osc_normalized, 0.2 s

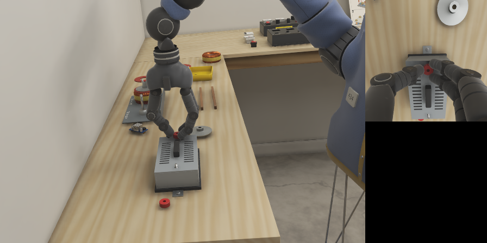R 663 -1 76, -1 0 -100, -97 26 1, 9, tips 0 -15 176, 15 15 178, -15 17 178. Camera 755 906 494, -11 -91 -40, -98 16 -9

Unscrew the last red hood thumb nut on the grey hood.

[-0.001, 0.007, 0.001, 0.002, -0.010, 0.614, 1.00, 0.000, 0.000, 0.000, 0.000, 0.000, 0.000, 0.000, 0.000, 0.000]
